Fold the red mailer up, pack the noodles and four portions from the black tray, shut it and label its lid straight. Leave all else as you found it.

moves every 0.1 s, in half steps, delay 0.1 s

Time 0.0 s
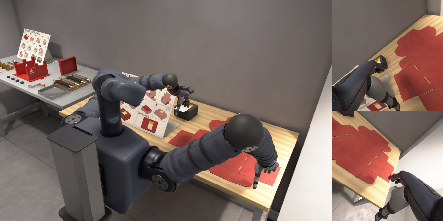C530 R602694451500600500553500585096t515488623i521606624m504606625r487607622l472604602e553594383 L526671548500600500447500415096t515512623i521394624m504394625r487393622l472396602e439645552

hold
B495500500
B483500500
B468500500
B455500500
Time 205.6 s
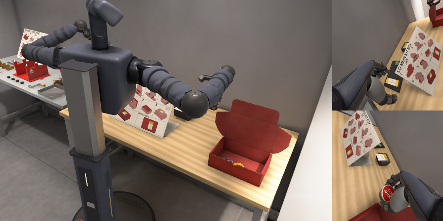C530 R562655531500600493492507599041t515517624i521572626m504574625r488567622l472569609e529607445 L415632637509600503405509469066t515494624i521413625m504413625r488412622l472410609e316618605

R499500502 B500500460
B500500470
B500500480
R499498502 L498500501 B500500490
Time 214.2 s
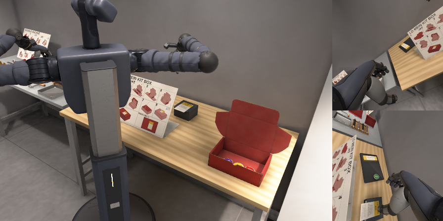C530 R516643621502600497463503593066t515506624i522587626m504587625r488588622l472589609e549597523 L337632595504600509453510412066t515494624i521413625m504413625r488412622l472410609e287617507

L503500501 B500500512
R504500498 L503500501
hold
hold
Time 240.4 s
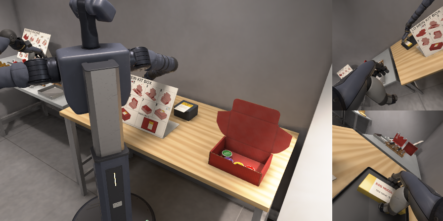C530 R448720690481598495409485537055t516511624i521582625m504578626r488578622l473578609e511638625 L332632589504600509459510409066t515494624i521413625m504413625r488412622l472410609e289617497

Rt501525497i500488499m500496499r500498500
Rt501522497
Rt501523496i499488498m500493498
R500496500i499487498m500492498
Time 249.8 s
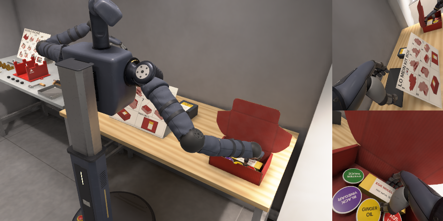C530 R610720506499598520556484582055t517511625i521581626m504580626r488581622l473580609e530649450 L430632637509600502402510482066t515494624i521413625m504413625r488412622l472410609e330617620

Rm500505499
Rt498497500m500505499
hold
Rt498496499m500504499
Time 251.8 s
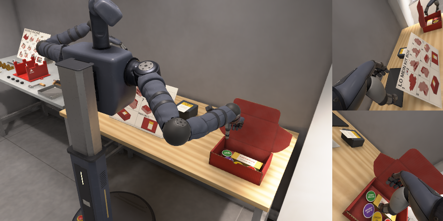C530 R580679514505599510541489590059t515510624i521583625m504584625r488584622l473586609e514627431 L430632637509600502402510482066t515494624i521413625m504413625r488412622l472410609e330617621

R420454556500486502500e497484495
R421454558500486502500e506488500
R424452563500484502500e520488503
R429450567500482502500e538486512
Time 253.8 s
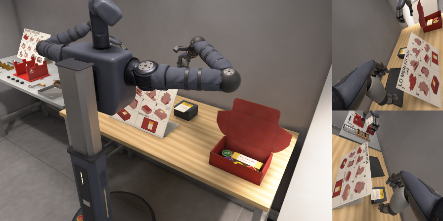C530 R527633584497600508464491593059t515510624i521583625m504584625r488584622l473586609e565602484 L430632637509600502402510482066t515494624i521413625m504413625r488412622l472410609e330617620

hold
hold
R500500502 B500500502
B500500508
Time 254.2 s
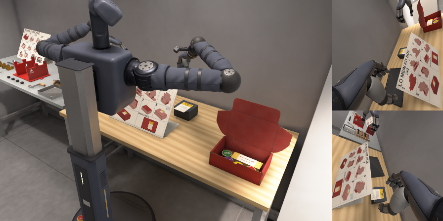C530 R527633584497600508464491593059t515510624i521583625m504584625r488584622l473586609e565602484 L430632637509600502402510482066t515494624i521413625m504413625r488412622l472410609e330617620

B500500518
B500500528
L496500501 B500500538
R495500503 B500500546
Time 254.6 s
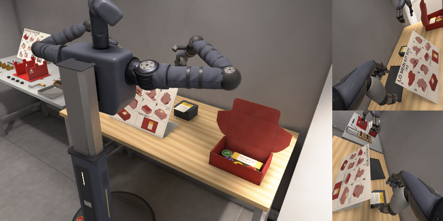C530 R523633590496600508459491591059t515510624i521583625m504584625r488584622l473586609e566602491 L423632637509600503403509476066t515494624i521413625m504413625r488412622l472410609e325617616

B500500554
L498500499 B500500561
R500498500 B500500567
B500500571
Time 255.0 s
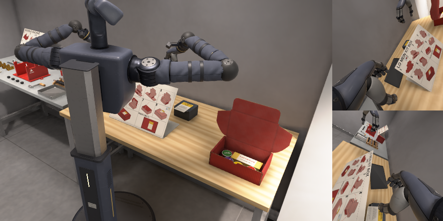C530 R509633605495600507444491582059t515510624i521583625m504584625r488584622l473586609e569602513 L403632634509600504409510460066t515494624i521413625m504413625r488412622l472410609e311617598

B500500575
B500500579
L498500499 B500500581
B500500581
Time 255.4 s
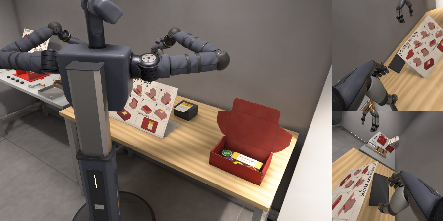C530 R487633621493600506427491567059t515510624i521583625m504584625r488584622l473586609e567602545 L377632626508600506421510440066t515494624i521413625m504413625r488412622l472410609e296617569

B500500581
B500500579
R500500500 B500500576
B500500572
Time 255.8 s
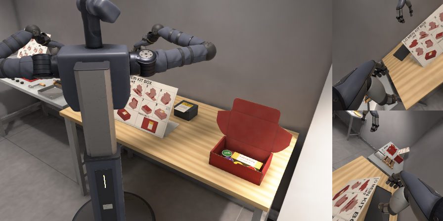C530 R461633633492600504413491548059t515510624i521583625m504584625r488584622l473586609e556602578 L353632610506600508437510423066t515494624i521413625m504413625r488412622l472410609e288616536

B500500567
B500500560
R502500499 B500500553
L503498501 B500500546
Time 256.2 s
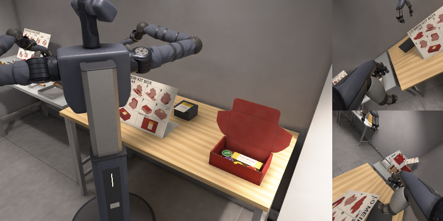C530 R438633637492600503405491530059t515510624i521583625m504584625r488584622l473586609e541602603 L336632594504600509454510412066t515494624i521413625m504413625r488412622l472410609e287616507

B500500537
R502500499 L501500502 B500500528
B500500519
L503500501 B500500509
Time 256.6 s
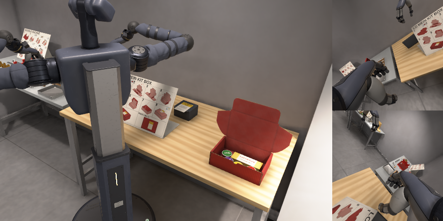C530 R426633637491600502402491520059t515510624i521583625m504584625r488584622l473586609e531602616 L329632584503600509463510408066t515494624i521413625m504413625r488412622l472410609e290617491

R504500501 B498500502
B492500499
B485500499
B478500500
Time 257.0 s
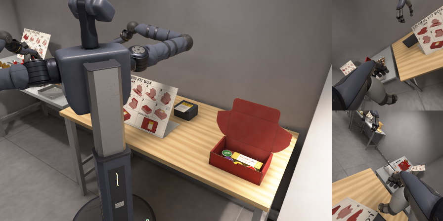C530 R426633636491600501402491519059t515510624i521583625m504584625r488584622l473586609e530602616 L330632582503600509464509407066t515494624i521413625m504413625r488412622l472410609e291617488

R502496493 B471500500
B465500500
B459500500
B453500500
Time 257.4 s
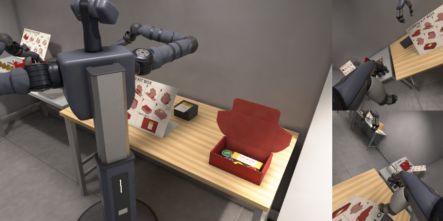C530 R433633624491600501402491519059t515510624i521583625m504584625r488584622l473586609e536602605 L336632570503600509464510407066t515494624i521413625m504413625r488412622l472410609e296617477

B447500500
B442500500
B438500500
B435500500
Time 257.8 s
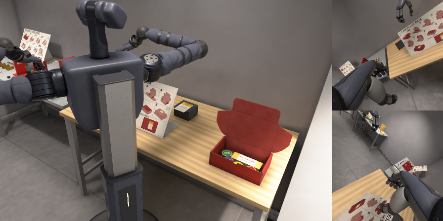C530 R444633603491600501402491519059t515510624i521583625m504584625r488584622l473586609e547602586 L348632549503600509464510407066t515494624i521413625m504413625r488412622l472410609e307617458

B433500500
B430500500
B428500501
B428500501
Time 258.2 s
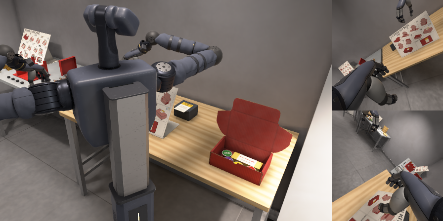C530 R458633577491600501402491519059t515510624i521583625m504584625r488584622l473586609e561602560 L362632523503600509464510407066t515494624i521413625m504413625r488412622l472410609e321617432

B428500500
B428500500
B429500500
B432500500
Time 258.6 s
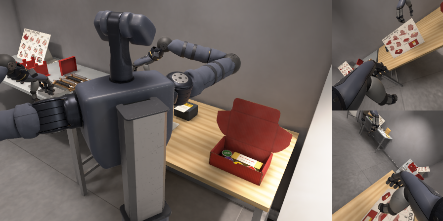C530 R474633550491600502402491519059t515510624i521583625m504584625r488584622l473586609e576602533 L377632495503600509464510407066t515494624i521413625m504413625r488412622l472410609e337617405

B435500500
B438500501
B441500501
B446500500
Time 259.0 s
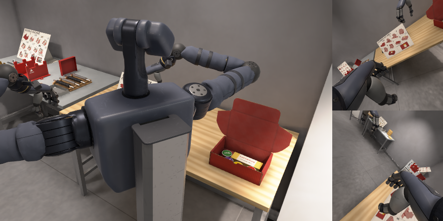C530 R487633525491600502402491519059t515510624i521583625m504584625r488584622l473586609e590602508 L391632471503600509464510407066t515494624i521413625m504413625r488412622l472410609e351617379

B452500500
B458500500
B463500500
B469500500
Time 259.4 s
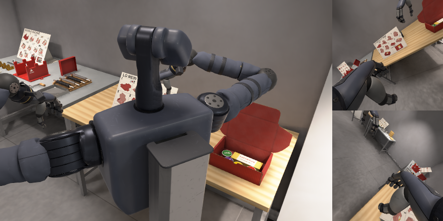C530 R497633507491600502402491519059t515510624i521583625m504584625r488584622l473586609e600602489 L401631453503600509464510407066t515494624i521413625m504413625r488412622l472410609e361617361

B476500500
B484500500
B491500500
B497500499
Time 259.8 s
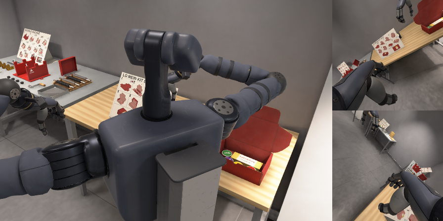C530 R502633499491600502402491519059t515510624i521583625m504584625r488584622l473586609e606602480 L405631444503600509464510407066t515494624i521413625m504413625r488412622l472410609e366617351

B500500494
B501500485
B500500475
L504498501 B500500467
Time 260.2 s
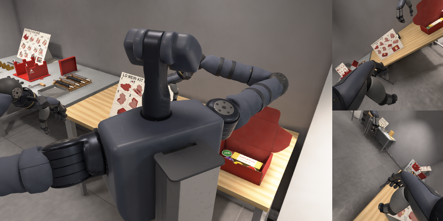C530 R505633499491600502403491522059t515510624i521583625m504584625r488584622l473586609e608602477 L407632448504600509462510408066t515494624i521413625m504413625r488412622l472410609e366617353

R504500499 B500500459
B500500452
B500500445
R502500499 B500500439
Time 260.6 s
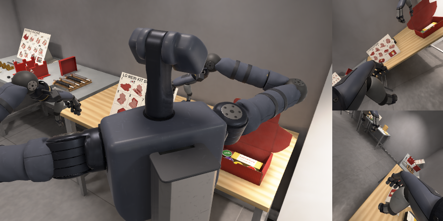C530 R520633498492600503406491534059t515510624i521583625m504584625r488584622l473586609e619602464 L417632460505600508450510414066t515494624i521413625m504413625r488412622l472410609e364617370

B500500433
B500500428
L503500501 B500500424
B500500421
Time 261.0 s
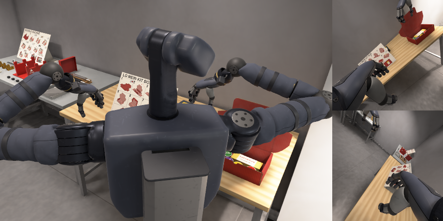C530 R544633492492600505415491553059t515510624i521583625m504584625r488584622l473586609e633602440 L435632476506600507433510426066t515494624i521413625m504413625r488412622l472410609e365617398

B500500419
R501500499 B500500418
B500500417
B500500418
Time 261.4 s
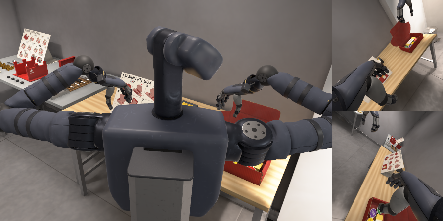C530 R570633479494600506431491572059t515510624i521583625m504584625r488584622l473586609e643602407 L461632491508600505417510444066t515494624i521413625m504413625r488412622l472410609e373617432

B500500420
B500500423
B500500426
B500500431
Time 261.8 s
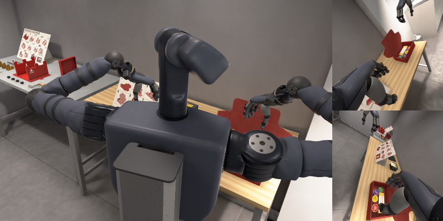C530 R592633461495600508450491586059t515510624i521583625m504584625r488584622l473586609e646602372 L488632498509600503407509466066t515494624i521413625m504413625r488412622l472410609e389617462

B500500436
B500500442
R498498501 B500500449
B500500457
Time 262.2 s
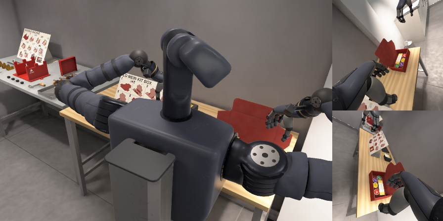C530 R605633443497600508467491594059t515510624i521583625m504584625r488584622l473586609e641602345 L510632499509600502402509484066t515494624i521413625m504413625r488412622l472410609e407617483

L498500502 B500500465
B500500473
R500500502 B500500481
L498500500 B500500490
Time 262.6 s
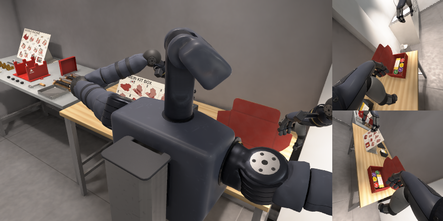C530 R611633433498600509476491597059t515510624i521583625m504584625r488584622l473586609e637602330 L522632498509600501401510494066t515494624i521413625m504413625r488412622l472410609e419617493

R498500502 L496500500
R498500502
hold
hold
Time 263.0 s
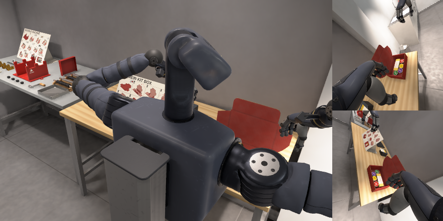C530 R611633432498600509477491597059t515510624i521583625m504584625r488584622l473586609e636602328 L523632497510600501401510495066t515494624i521413625m504413625r488412622l472410609e421617494

hold
hold
R500506500 L500506500
R500516500e500516500 L500516500e500516500
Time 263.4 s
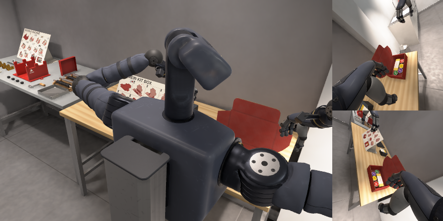C530 R611633432498600509477491597059t515510624i521583625m504584625r488584622l473586609e636602328 L523632497510600501401510495066t515494624i521413625m504413625r488412622l472410609e421617494

R500528500e500530500 L500528500e502530500
R500538500e500536500 L500538500e498536500
R500546500e500540498 L500546500e496538498
R500544500e500542498 L500544500e496540500
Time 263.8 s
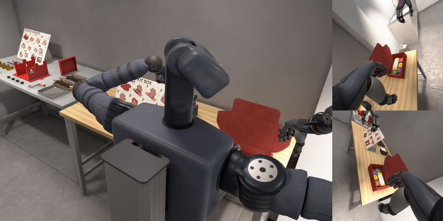C530 R611640432498600509477491597059t515510624i521583625m504584625r488584622l473586609e636607328 L523639497510600501401510495066t515494624i521413625m504413625r488412622l472410609e420622494

R500542500e500542500 L500542500e500542500
R500540500e500540500 L500540500e500542500
R500538500e500538500 L500540500e500538500
R500540500e500540500 L500538500e500540500
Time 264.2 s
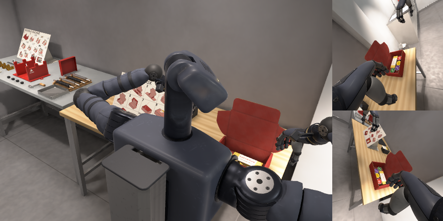C530 R611650432498600509477491597059t515510624i521583625m504584625r488584622l473586609e636616328 L523648497510600501401510495066t515494624i521413625m504413625r488412622l472410609e420631494

R500538500e500538500 L498538500e500538500
R500540500e500540500 L500540500e500540500
R500538500e500540500 L500538500e502540500
R500536500e500536500 L500536500e500536500
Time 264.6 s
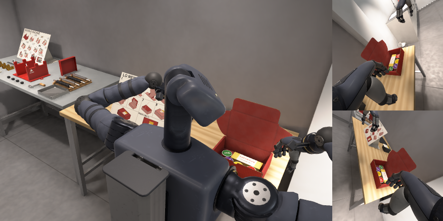C530 R611658432498600509477491597059t515510624i521583625m504584625r488584622l473586609e636625328 L523657497510600501401510495066t515494624i521413625m504413625r488412622l472410609e420639494

R500538500e500536500 L500538500e498536500
R498540500e500540500 L500540500e500540500
R498536500e500540500 L500538498e502540500
R500536500e500538500 L500536500e500538500
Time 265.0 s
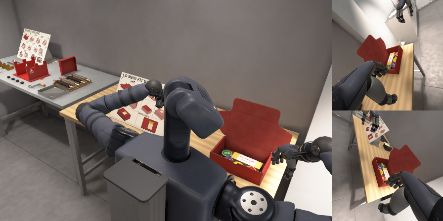C530 R611667432498600509477491597059t515510624i521583625m504584625r488584622l473586609e636633328 L523665497510600501401510495066t515494624i521413625m504413625r488412622l472410609e420648494

R500536498e500536500 L500534500e502538502
R500538498e500540500 L500538500e500540500
R500534500e500536500 L500534500e500536500
R500534500e500532500 L500534500e498532500
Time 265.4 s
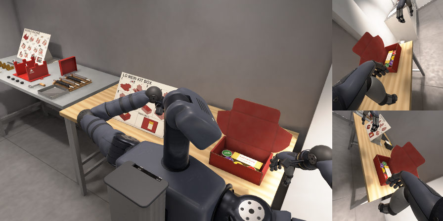C530 R611675432498600509477491597059t515510624i521583625m504584625r488584622l473586609e636642328 L523673497510600501401510495066t515494624i521413625m504413625r488412622l472410609e420656494

R500532500e500534500 L498532500e500534500
R500526500e500534502 L498526500e504536502
R500514500e500526504 L500514500e504526502
Re500508500
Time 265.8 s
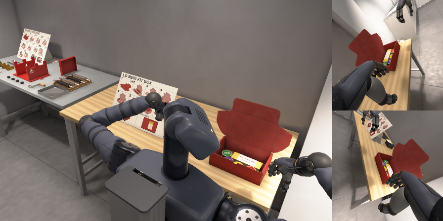C530 R611681432498600509477491597059t515510624i521583625m504584625r488584622l473586609e636649328 L522680497510600501401510495066t515494624i521413625m504413625r488412622l472410609e420663494

hold
hold
hold
L500502500
E507499
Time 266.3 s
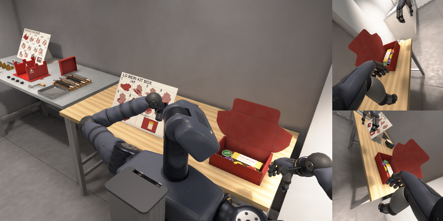C530 R611681432498600509477491597059t515510624i521583625m504584625r488584622l473586609e636650328 L523679497510600501401510495066t515494624i521413625m504413625r488412622l472410609e421665494

E528494
E560487
E593480
E617476
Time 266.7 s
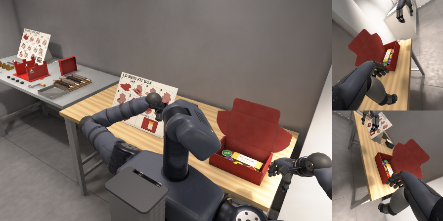C530 R611681432498600509477491597059t515510624i521583625m504584625r488584622l473586609e636650328 L523680497510600501401510495066t515494624i521413625m504413625r488412622l472410609e421665494

E625474
E617476
E592481
E557488
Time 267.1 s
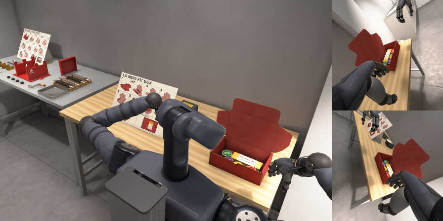C530 R611681432498600509477491597059t515510624i521583625m504584625r488584622l473586609e636650328 L523680497510600501401510495066t515494624i521413625m504413625r488412622l472410609e421665494

hold
hold
hold
hold
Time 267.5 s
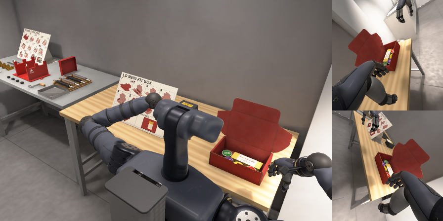C530 R611681432498600509477491597059t515510624i521583625m504584625r488584622l473586609e636650328 L523680497510600501401510495066t515494624i521413625m504413625r488412622l472410609e421665494

hold
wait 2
Re502510503
hold
Re505518506
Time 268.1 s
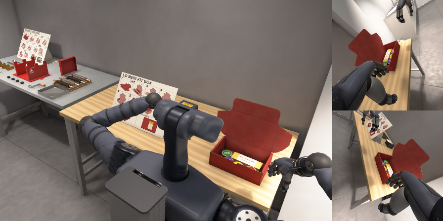C530 R611681432498600509477491597059t515510624i521583625m504584625r488584622l473586609e636651328 L523680497510600501401510495066t515494624i521413625m504413625r488412622l472410609e421665494

Re505524506
Re503526508 Le500504500
Re503524508 Le500504500
Re500522507
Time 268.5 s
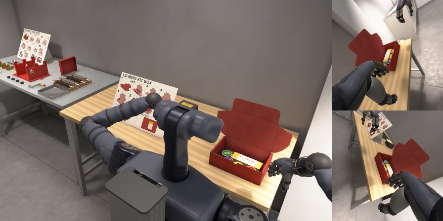C530 R611681432498600509477491597059t515510624i521583625m504584625r488584622l473586609e637655330 L523680498510600501401510495066t515494624i521413625m504413625r488412622l472410609e421665494

Re502524506 Le500498500
Re502528513
Re502530513
Re502534513
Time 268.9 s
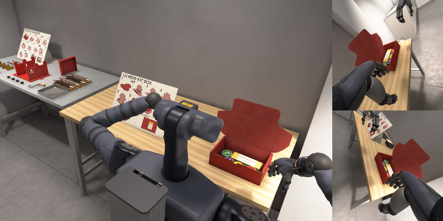C530 R611681432498600509477491597059t515510624i521583625m504584625r488584622l473586609e637661331 L523680497510600501401510495066t515494624i521413625m504413625r488412622l472410609e421665494

Re502538516
Re501544522
Re500550527
Re499556531
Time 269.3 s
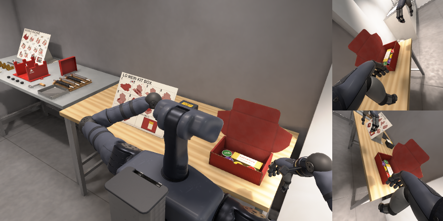C530 R611681432498600509477491597059t515510624i521583625m504584625r488584622l473586609e638669335 L523680497510600501401510495066t515494624i521413625m504413625r488412622l472410609e421665494

Re496560538
Re492564546
Re488568554
Re484570562
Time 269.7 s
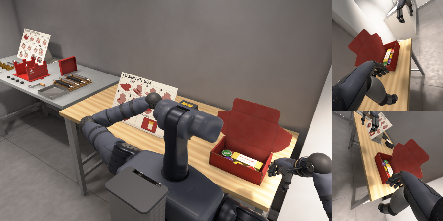C530 R611681432498600509477491597059t515510624i521583625m504584625r488584622l473586609e637682343 L523680497510600501401510495066t515494624i521413625m504413625r488412622l472410609e421665494

Re481568567
Re477562572
Re471558577
Re466552581
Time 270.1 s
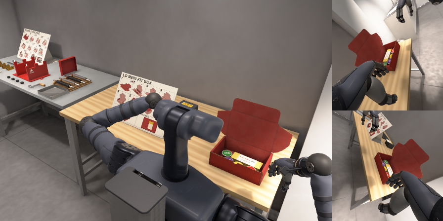C530 R611681432497600509477491597059t515510624i521583625m504584625r488584622l473586609e632697357 L523680497510600501401510495066t515494624i521413625m504413625r488412622l472410609e421665494

Re465542577
hold
Re493506518
hold
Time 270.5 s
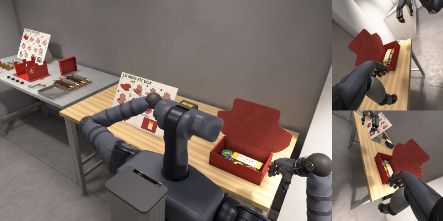C530 R611681432498600509477491597059t515510624i521583625m504584625r488584622l473586609e626705371 L523680498510600501401510495066t515494624i521413625m504413625r488412622l472410609e421665494

hold
hold
hold
Le507516502
Le518534507
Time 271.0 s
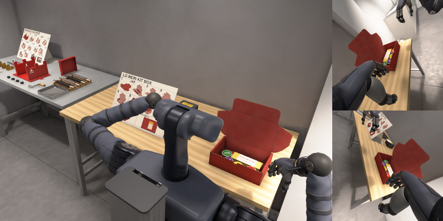C530 R611681432498600509477491597059t515510624i521583625m504584625r488584622l473586609e625706371 L522680498510600501401510495066t515494624i521413625m504413625r488412622l472410609e421665494

Le523544508
Le529550508
Le533554507
Le540558507
